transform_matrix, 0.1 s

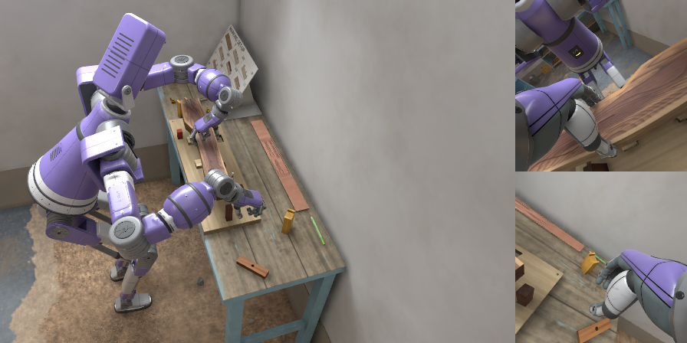R 452 -412 971, 0 0 -100, 100 0 0, 36, tips 15 22 125, 24 72 125, 6 72 126, -10 40 66. L 417 14 940, 5 0 -100, 100 1 5, 73, tips 14 -1 125, 24 -89 126, 6 -90 126, -10 -43 55. Base. Camera 109 -1254 2107, 28 64 -72, 94 -33 7
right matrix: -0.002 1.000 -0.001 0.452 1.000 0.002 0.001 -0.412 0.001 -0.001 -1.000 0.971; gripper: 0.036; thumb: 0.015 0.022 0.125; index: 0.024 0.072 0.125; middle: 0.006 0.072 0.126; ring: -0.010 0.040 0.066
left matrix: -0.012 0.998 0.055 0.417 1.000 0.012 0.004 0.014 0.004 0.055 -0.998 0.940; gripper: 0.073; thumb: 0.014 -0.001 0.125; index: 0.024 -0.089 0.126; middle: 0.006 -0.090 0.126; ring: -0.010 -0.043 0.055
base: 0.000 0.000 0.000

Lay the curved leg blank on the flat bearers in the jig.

right matrix: -0.002 1.000 0.000 0.452 1.000 0.002 0.001 -0.412 0.001 0.000 -1.000 0.971; ring: -0.010 0.040 0.065
left matrix: -0.007 0.999 0.054 0.416 1.000 0.007 0.004 0.015 0.003 0.054 -0.999 0.929; gripper: 0.059; thumb: 0.018 -0.044 0.119; index: 0.022 -0.064 0.123; middle: 0.006 -0.067 0.121; ring: -0.010 -0.042 0.056
